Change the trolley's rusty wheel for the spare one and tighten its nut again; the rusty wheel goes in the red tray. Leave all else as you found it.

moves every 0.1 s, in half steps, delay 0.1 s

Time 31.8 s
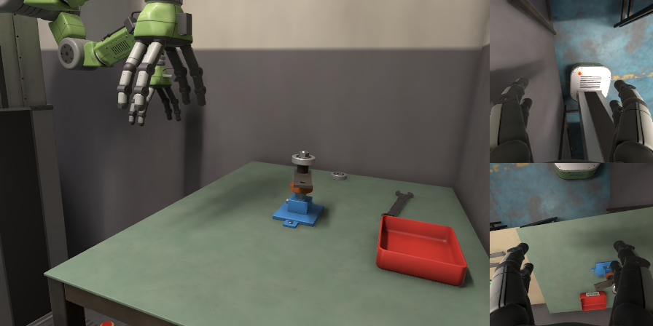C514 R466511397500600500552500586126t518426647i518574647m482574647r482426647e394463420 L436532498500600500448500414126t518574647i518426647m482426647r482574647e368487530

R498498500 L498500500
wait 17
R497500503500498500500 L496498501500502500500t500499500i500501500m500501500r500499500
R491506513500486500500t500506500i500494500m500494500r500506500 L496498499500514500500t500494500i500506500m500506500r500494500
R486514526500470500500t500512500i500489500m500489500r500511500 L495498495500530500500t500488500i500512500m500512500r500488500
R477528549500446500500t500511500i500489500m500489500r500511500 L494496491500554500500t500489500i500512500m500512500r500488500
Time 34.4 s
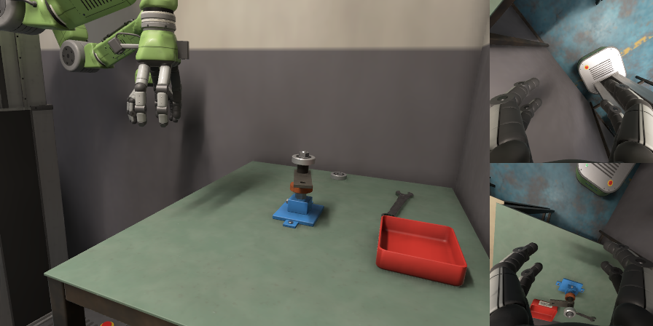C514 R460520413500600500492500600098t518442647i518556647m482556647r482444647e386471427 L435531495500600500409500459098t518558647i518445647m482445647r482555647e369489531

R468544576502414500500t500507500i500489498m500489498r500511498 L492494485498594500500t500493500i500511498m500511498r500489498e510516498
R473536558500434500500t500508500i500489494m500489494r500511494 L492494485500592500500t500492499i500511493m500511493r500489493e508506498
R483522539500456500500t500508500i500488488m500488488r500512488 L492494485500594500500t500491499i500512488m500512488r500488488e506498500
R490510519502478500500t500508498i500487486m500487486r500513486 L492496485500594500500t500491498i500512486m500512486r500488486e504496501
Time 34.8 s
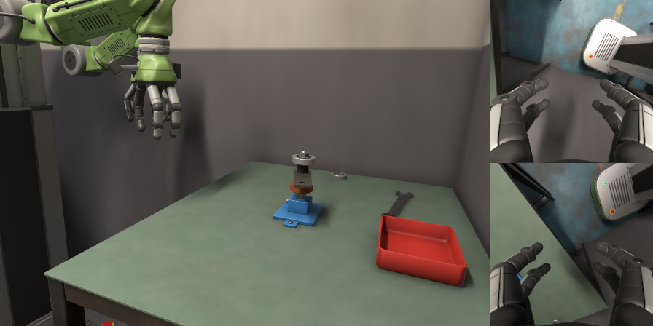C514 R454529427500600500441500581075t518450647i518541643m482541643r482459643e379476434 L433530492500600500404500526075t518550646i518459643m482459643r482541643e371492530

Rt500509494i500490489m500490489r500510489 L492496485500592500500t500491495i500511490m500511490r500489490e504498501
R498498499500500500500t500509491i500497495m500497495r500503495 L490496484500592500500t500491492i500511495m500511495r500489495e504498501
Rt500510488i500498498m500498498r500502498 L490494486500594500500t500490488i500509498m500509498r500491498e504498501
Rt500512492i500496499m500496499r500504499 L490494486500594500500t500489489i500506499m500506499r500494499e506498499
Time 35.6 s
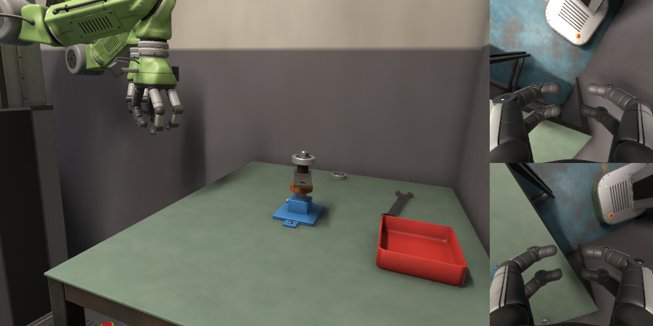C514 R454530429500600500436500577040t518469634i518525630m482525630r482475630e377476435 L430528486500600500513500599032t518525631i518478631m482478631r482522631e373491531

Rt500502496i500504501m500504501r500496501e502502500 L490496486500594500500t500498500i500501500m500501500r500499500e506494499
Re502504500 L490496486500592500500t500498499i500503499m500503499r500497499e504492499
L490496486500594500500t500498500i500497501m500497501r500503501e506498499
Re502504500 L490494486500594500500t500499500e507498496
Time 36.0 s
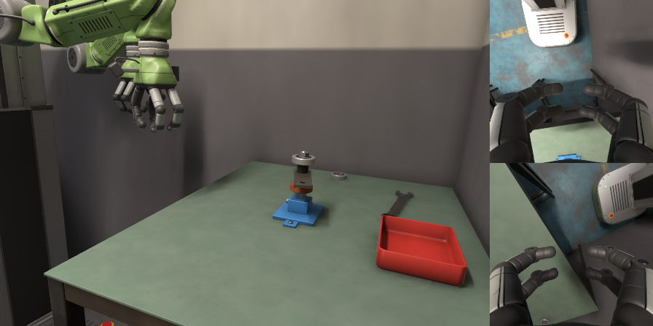C514 R454530429500600500436500577041t518471630i518529631m482529631r482471631e377476435 L429527483500600500573500569026t518522630i518481630m482481630r482519630e374490531

Re502504500 L492494485500594500500e505494497
Re502504500 L492494485500592500500e505492497
L490496486500592500500e505500497
Re502504500 L490496486500590500500e505498497
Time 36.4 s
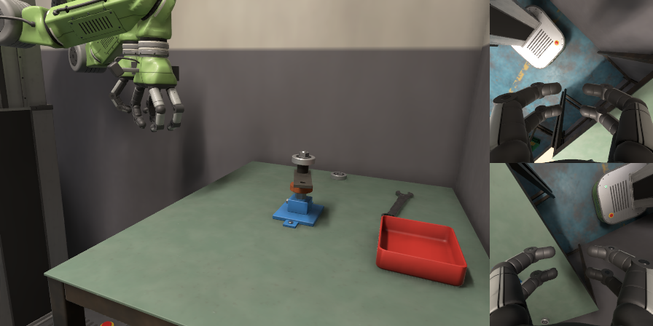C514 R454530429500600500436500577042t518471630i518529631m482529631r482471631e377477435 L427526480500600500600500508028t518522630i518479630m482479630r482521630e375489530

Re502504500 L493494487500584500500e505494497
L494496491500566500500e503496497
L495498495500544500500
L495498497498522500500
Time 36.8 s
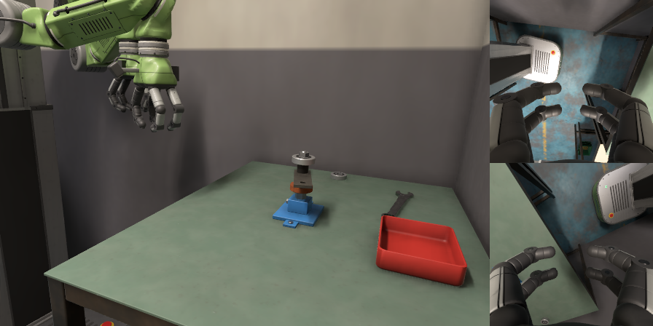C514 R454529429500600500436500577042t518471630i518529631m482529631r482471631e378478435 L427526478500600501592500460028t518522630i518479630m482479630r482521630e376488530

hold
L498498500500500500500
hold
hold
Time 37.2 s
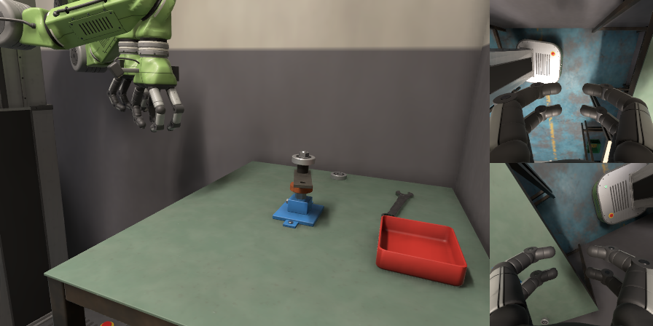C514 R454530429500600500436500577042t518471630i518529631m482529631r482471631e378478435 L426526477500600500590500457028t518522630i518479630m482479630r482521630e376488530

hold
hold
R496498501 L496500501
L494498501
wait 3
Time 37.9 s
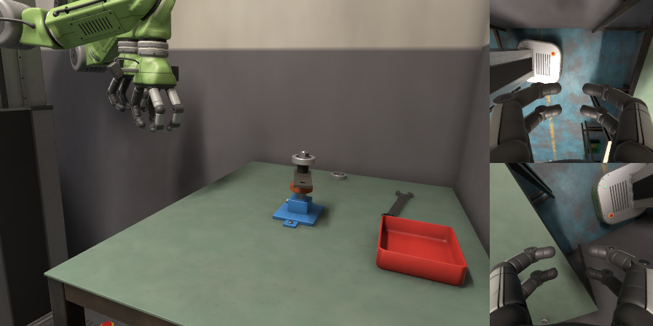C514 R453529429500600500436500577042t518471630i518529631m482529631r482471631e377478435 L426526478500600500591500458028t518522630i518479630m482479630r482521630e376488530

hold
B503500501
B508499503
L500500498 B515498505
B522497507
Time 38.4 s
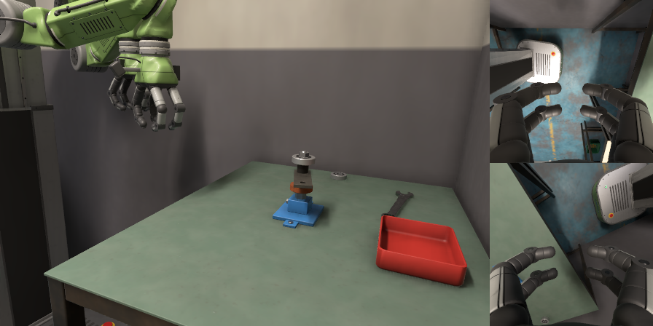C514 R456529428500600500435500576042t518471630i518529631m482529631r482471631e380478434 L428525477500600500591500458028t518522630i518479630m482479630r482521630e378488528

R501502496 B528497509
B533496512
B538496514
B543495515
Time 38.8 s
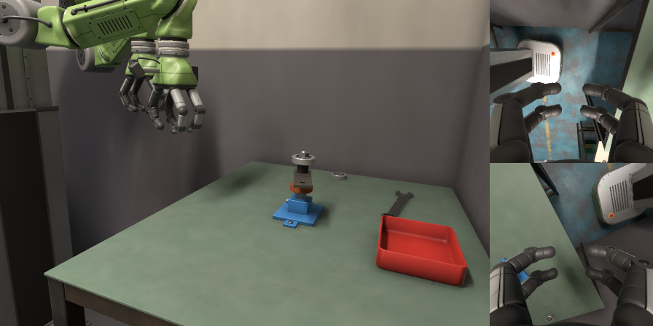C514 R469529424500600500433500574042t518471630i518529631m482529631r482471631e393478427 L440526471500600500592500461028t518522630i518479630m482479630r482521630e387488521

B548495516
B552495517
B555495519
B557494520
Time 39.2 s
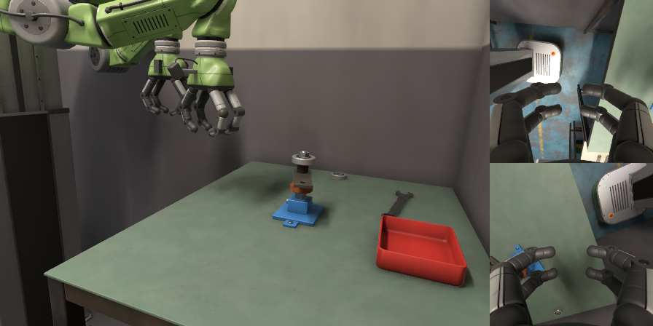C514 R486529418500600500430500571042t518471630i518529631m482529631r482471631e407478420 L455526464500600500594500465028t518522630i518479630m482479630r482521630e399488514

B560493521
B561493521
B562494521
B561494521
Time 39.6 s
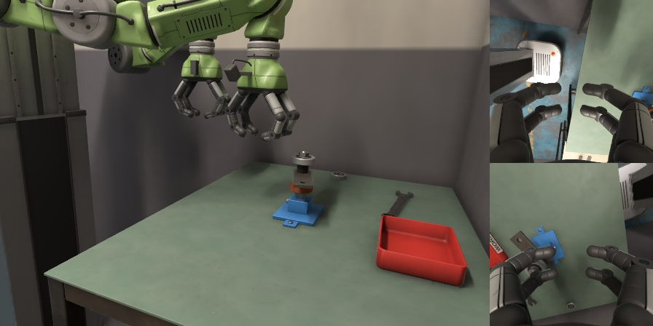C514 R511529412500600500426500567042t518471630i518529631m482529631r482471631e432478409 L477526456500600500596500471028t518522630i518479630m482479630r482521630e417488502

B562494521
B560494521
B558494520
B556494519
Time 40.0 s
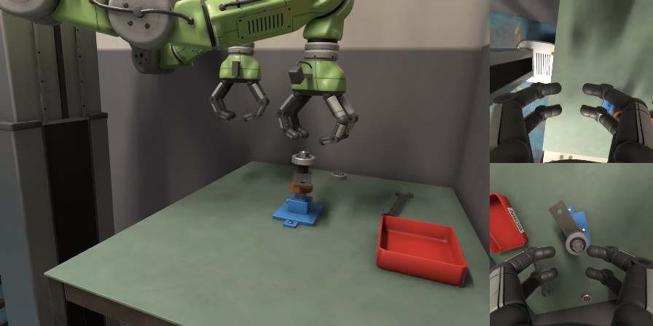C514 R540530407500600500421500562042t518471630i518529631m482529631r482471631e464478398 L503526449500600500597500478028t518522630i518479630m482479630r482521630e442488490

B553494518
B549494517
B545495516
B540496514
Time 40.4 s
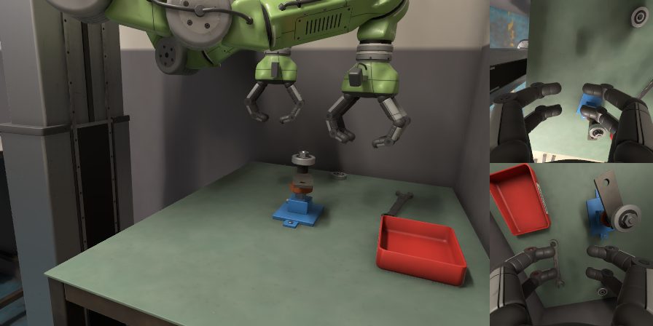C514 R558530405500600500419500558042t518471630i518529631m482529631r482471631e480478393 L520526445500600500598500482028t518522630i518479630m482479630r482521630e455488484

B535496512
B530497510
B524497508
B517498506
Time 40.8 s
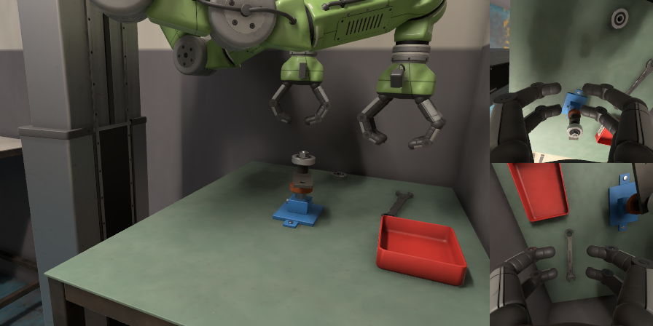C514 R572530404500600500417500555042t518471630i518529631m482529631r482471631e496478389 L532526443500600500599500485028t518522630i518479630m482479630r482521630e468488479

B511499504
hold
hold
hold
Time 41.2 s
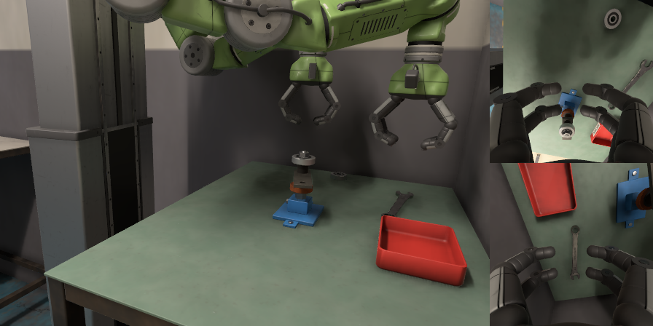C514 R576530404500600500416500554042t518471630i518529631m482529631r482471631e501478388 L536526442500600500599500486028t518522630i518479630m482479630r482521630e472488478

R496516500
R500538498
R500572500
R500594502
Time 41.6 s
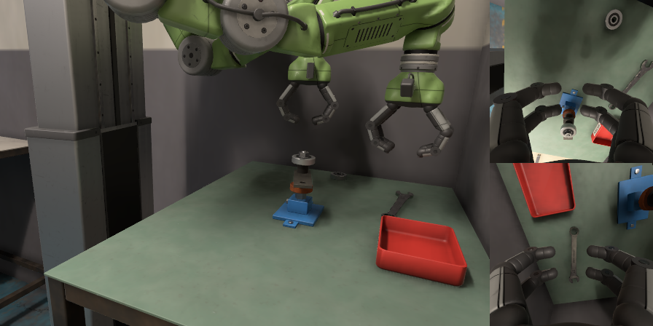C514 R576537404500600500416500554042t518471630i518529631m482529631r482471631e501481388 L536526442500600500599500486028t518522630i518479630m482479630r482521630e472488477

R496608502
R496604504
R494582504
R496552502
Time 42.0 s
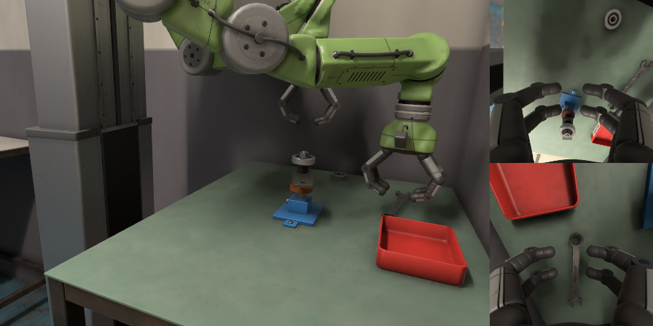C514 R576556405499600500416499554042t518471630i518529631m482529631r482471631e501487388 L536526442500600500599500486028t518522630i518479630m482479630r482521630e472488478

R496526500
hold
hold
hold
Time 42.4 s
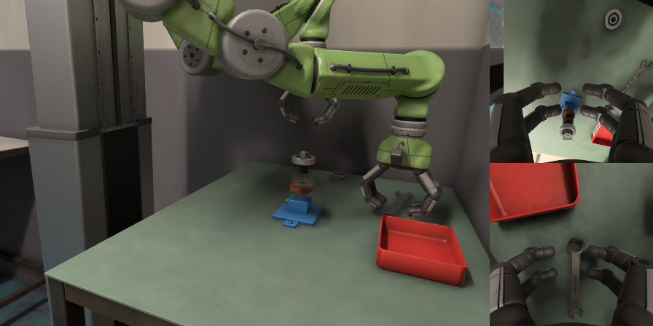C514 R576561405500600500416500554042t518471630i518529631m482529631r482471631e501489388 L536526442500600500599500486028t518522630i518479630m482479630r482521630e472488478

hold
R494510504500502498500t500507500i500495500m500495500r500505500
R490520505500504498500
R488528505500504500500i500495500m500495500r500505500
R494524504i500495500m500495500r500505500
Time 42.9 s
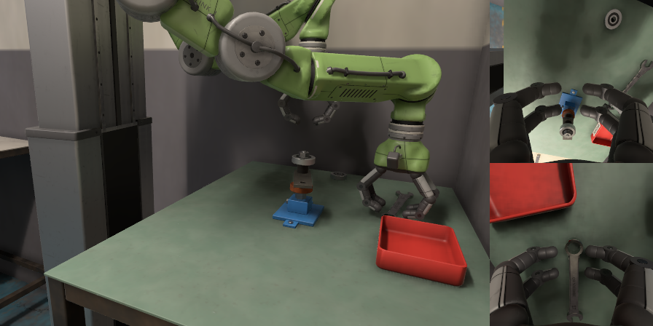C514 R575564405500600500417500556034t518476630i518526631m482526631r482474631e500490388 L536526442500600500599500486028t518522630i518479630m482479630r482521630e472488478

R496516500i500495500m500495500r500505500
Ri500495500m500495500r500505500
R496504498t500502500i500495500m500495500r500505500
Rt500503500i500496500m500496500r500505500
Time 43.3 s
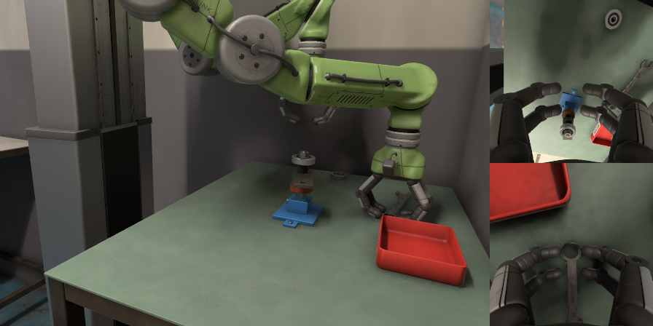C514 R574567406500600500417500556026t518478630i518520630m482520630r482480630e500491388 L536526442500600500599500486028t518522630i518479630m482479630r482521630e472488478

R496504498t500503501i500496501m500496501r500504501
Rt500499501i500501501m500496501r500504501
Rm500496500r500505500
Rt500498500m500495500r500501500
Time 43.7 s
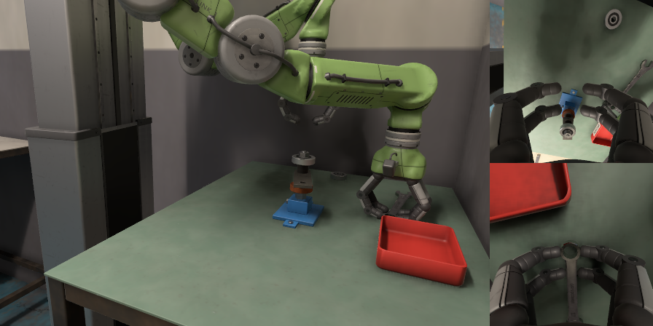C514 R574566406500600500417500556022t518480631i518518631m482515631r482484631e500491388 L536526442500600500599500486028t518522630i518479630m482479630r482521630e472488478

Rt500504499i500494498m500495498r500505498
Rt500512494i500483491m500484490r500516490
Rt500519489i500474483m500476482r500526482
R496502498t500519488i500473481m500473480r500527480
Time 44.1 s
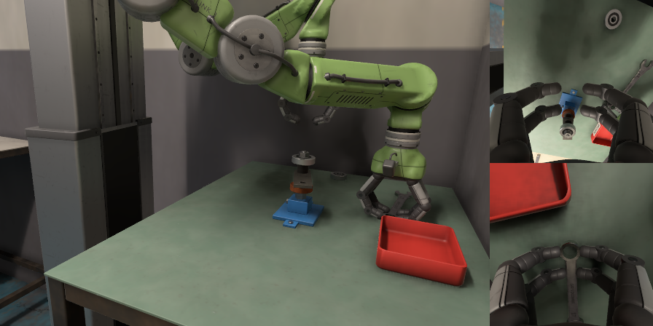C514 R574567406501600500417500556020t518481630i518517630m482513630r482486630e500491388 L536526442500600500599500486028t518522630i518479630m482479630r482521630e472488478

R496488498m500475482r500526482
R494474498m500475484
R492454494m500475483
R485444485500496500500
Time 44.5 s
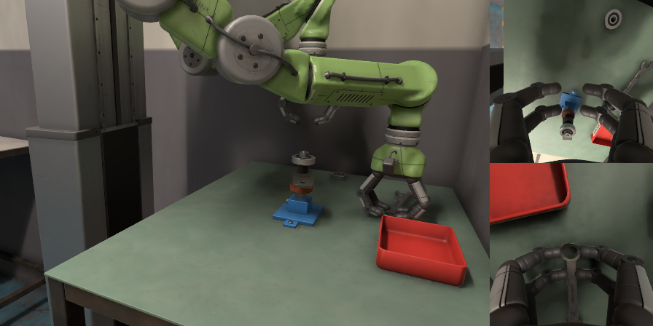C514 R574564406500600500417500556019t518482630i518517630m482513629r482487629e499491388 L536526442500600500599500486028t518522630i518479630m482479630r482521630e472488478

R464440466500490500500
R443442449500484500500
R431446436500482500500
R430448432500482500500i500472480
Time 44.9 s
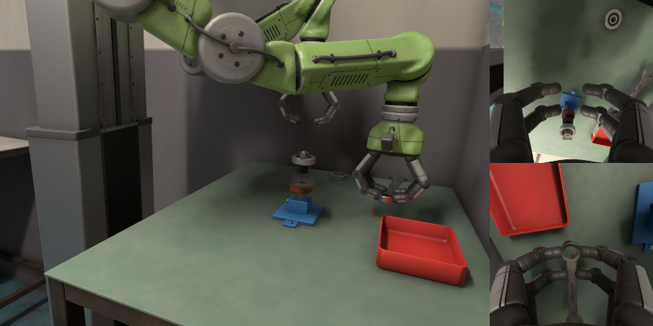C514 R566552398501600500413501549019t518482630i518517630m482513629r482487629e487491383 L536526442500600500599500486028t518522630i518479630m482479630r482521630e472488478

R428448430500482502500
R428448432500482502500
R430448432500480502500
R430450432498480502500
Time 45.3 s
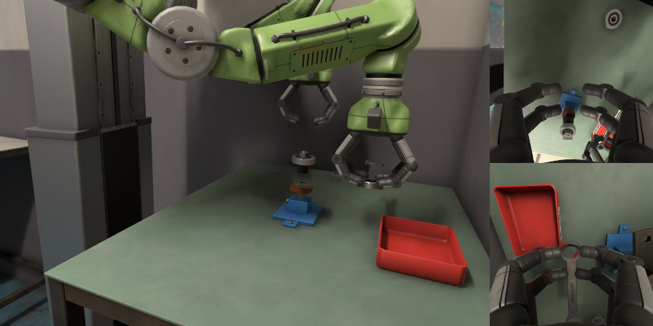C514 R551541384501600501407501538019t518482630i518517630m482513629r482487629e472489378 L536526442500600500599500486028t518522630i518479630m482479630r482521630e472488477

R428450432498482502500
R426450432500482502500
R426456432500480502500
R430470432500480502500e448484503
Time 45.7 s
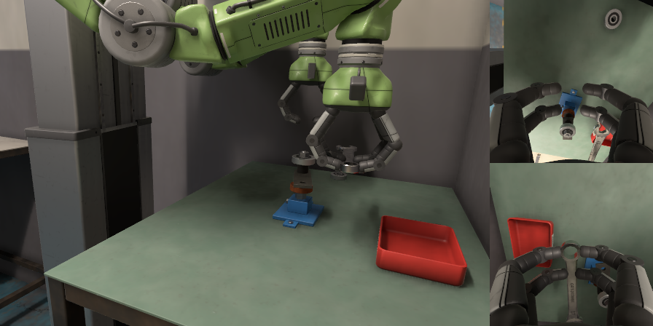C514 R538532371501600500404501526019t518482630i518517630m482513629r482487629e462485377 L536526442500600500599500486028t518522630i518479630m482479630r482521630e472488477

R443494447500484502500e462500506
R460516464500490502500e474510507
R479524483
R494522494
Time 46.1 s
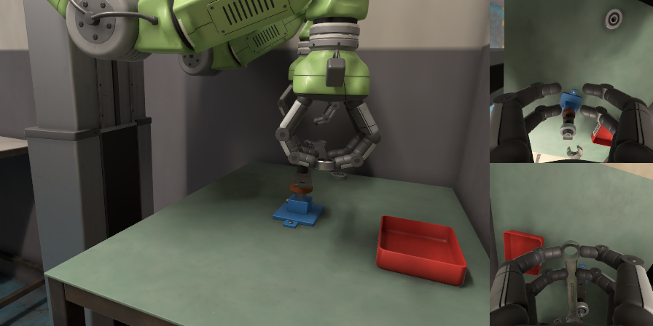C514 R526530360501600501401501515019t518482630i518517630m482513629r482487629e453485378 L535526442500600500599500486028t518522630i518479630m482479630r482521630e472489477

R498516500
R498508500i500472479m500475483r500525483
hold
hold
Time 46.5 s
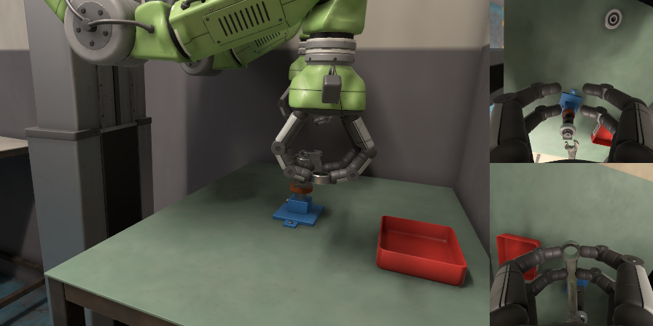C514 R526534359500600500401500515019t518482630i518517630m482513629r482487629e453486378 L536526442500600500599500486028t518522630i518479630m482479630r482521630e472489477

hold
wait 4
R502498502
hold
hold
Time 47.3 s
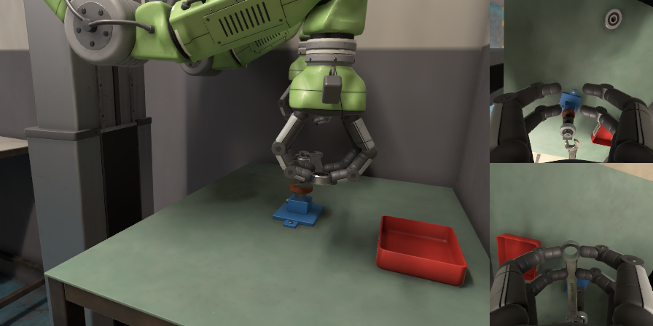C514 R526533359500600500401500515019t518482630i518517630m482512629r482487629e453486378 L536526442500600500599500486028t518522630i518479630m482479630r482521630e472489477

hold
R498502502
R496506504500498500500
R496508506
R496506508502498498500
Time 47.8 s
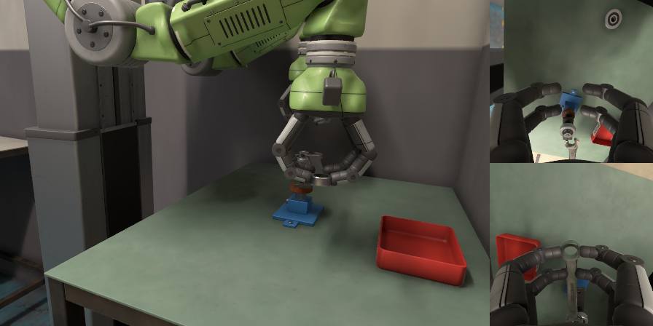C514 R526535360500600500401500514019t518482630i518517630m482512629r482487629e452487378 L536526442500600500599500486028t518522630i518479630m482479630r482521630e472489477

R495504510502498498500
R495500512
R497500512t500518488i500471478m500475484r500525484
R497498512
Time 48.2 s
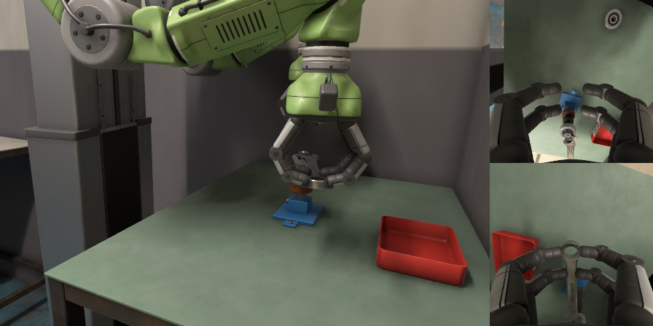C514 R525535362500600500401500513019t518482630i518517630m482512629r482487629e451487379 L536526442500600500599500486028t518522630i518479630m482479630r482521630e472489477

R497498512
R497498512
R497500514
R497500514
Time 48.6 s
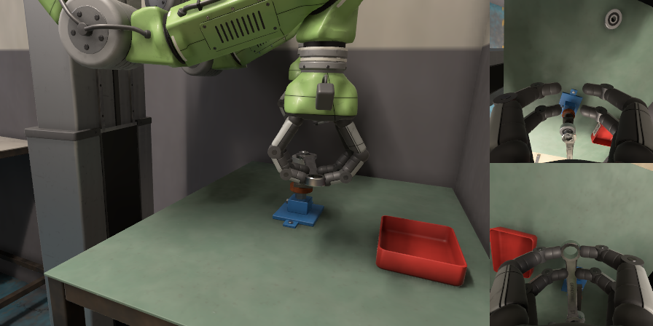C514 R525535364501600501401501513019t518482630i518517630m482512630r482487630e451487379 L536526442500600500599500486028t518522630i518479630m482479630r482521630e472489477

R497500512
hold
hold
hold
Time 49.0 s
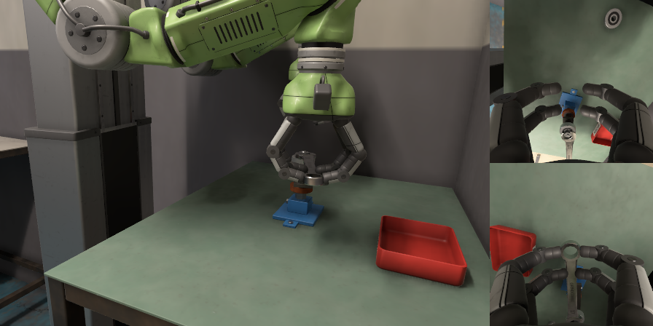C514 R525536365501600501401501513019t518482630i518517630m482512630r482487630e450488379 L536526442500600500599500486028t518522630i518479630m482479630r482521630e472489477

R508498504500494502500
R516498505500488502500
R528498506500480500500
R538498506500474498500
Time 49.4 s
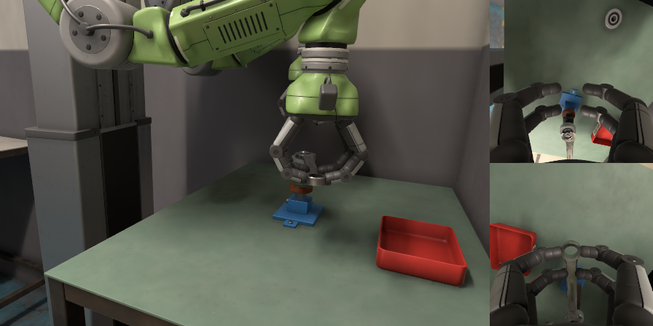C514 R526536365500600501400500510019t518483630i518518630m482513630r482487630e452487378 L535526442500600500599500486028t518522630i518479630m482479630r482521630e472489477

R550498507498468500500
R557498511498462500500
R561498515500460500500t500517487i500471476
R559498519500458498500
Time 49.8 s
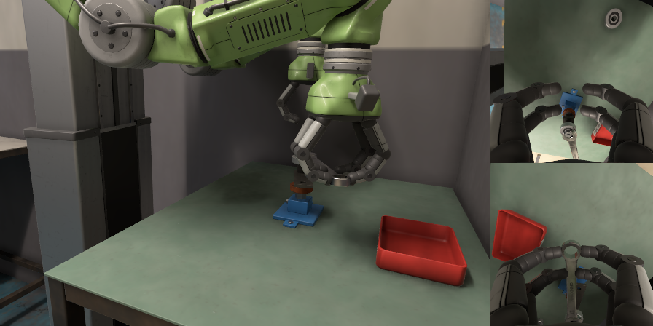C514 R536536365500600501401500486018t518483630i518518630m482512630r482487630e463486377 L535525442500600500599500486028t518522630i518479630m482479630r482521630e472489477

R555498525500458498500
R551498527500460498500
R541500526500466500500
R531498520498474500500
